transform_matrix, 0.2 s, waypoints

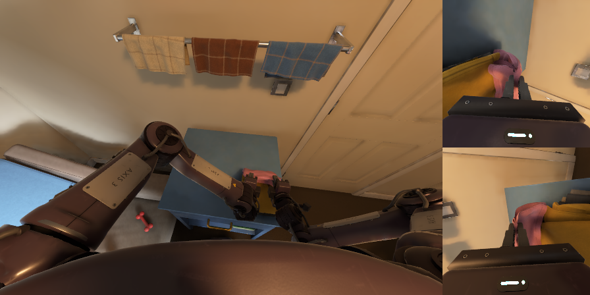R 418 -256 130, 87 -12 -48, -47 8 -88, 7. L 432 -148 130, 82 -29 -49, 47 -12 87, 9. Base. Camera 129 -4 763, 60 -1 -80, -2 -100 0
right matrix: -0.147 -0.472 0.869 0.418 -0.989 0.084 -0.122 -0.256 -0.015 -0.878 -0.479 0.130; gripper: 0.007
left matrix: 0.309 0.474 0.824 0.432 0.950 -0.124 -0.285 -0.148 -0.033 0.872 -0.489 0.130; gripper: 0.009
base: 0.000 0.000 0.000

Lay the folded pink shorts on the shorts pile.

right matrix: -0.147 -0.471 0.870 0.406 -0.989 0.084 -0.121 -0.255 -0.016 -0.878 -0.478 0.125; gripper: 0.006
left matrix: 0.309 0.473 0.825 0.420 0.950 -0.123 -0.286 -0.146 -0.034 0.872 -0.488 0.125; gripper: 0.004
